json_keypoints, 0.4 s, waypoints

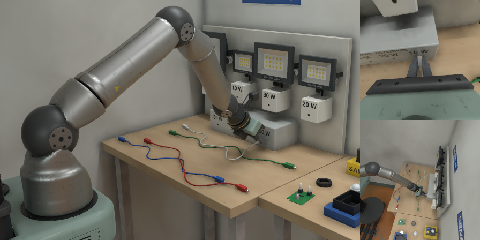R 778 95 40, 73 4 -68, 1 -100 -5, 13. Base. Camera -291 -888 573, 57 76 -30, 79 -61 -4
{"arm": {"points": [690.5, 89.5, 121.6, 777.7, 111.0, 40.3, 778.1, 78.2, 38.7]}, "base": [0.0, 0.0, 0.000]}

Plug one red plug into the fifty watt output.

{"arm": {"points": [690.1, 89.3, 120.8, 778.2, 121.1, 41.1, 778.8, 67.3, 38.5]}}
